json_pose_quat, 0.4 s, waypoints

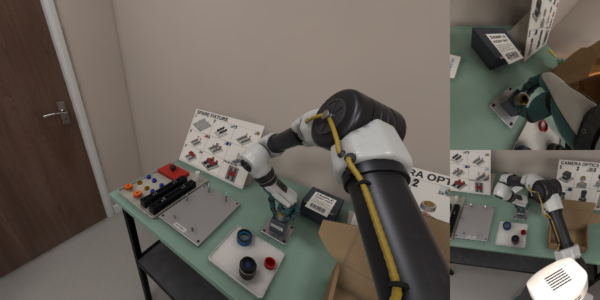R 434 -475 942, -1 -2 -100, -77 -64 2, 26, tips 16 28 124, 24 70 125, 7 68 125, -10 43 56, -22 42 51. Base. Camera 113 -51 1419, 76 -46 -45, -50 -86 4
{"arm": {"position": [0.434, -0.475, 0.942], "rotation": [0.011, 0.905, -0.426, -0.001], "gripper": 0.026, "thumb": [0.016, 0.028, 0.124], "index": [0.024, 0.070, 0.125], "middle": [0.007, 0.068, 0.125], "ring": [-0.010, 0.043, 0.056], "little": [-0.022, 0.042, 0.051]}, "base": [0.000, 0.000, 0.000]}

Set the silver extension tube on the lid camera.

{"arm": {"position": [0.435, -0.477, 0.941], "rotation": [0.001, 0.839, -0.545, 0.000], "gripper": 0.012, "thumb": [0.020, 0.056, 0.113], "index": [0.022, 0.054, 0.120], "middle": [0.006, 0.056, 0.121], "little": [-0.021, 0.041, 0.051]}}
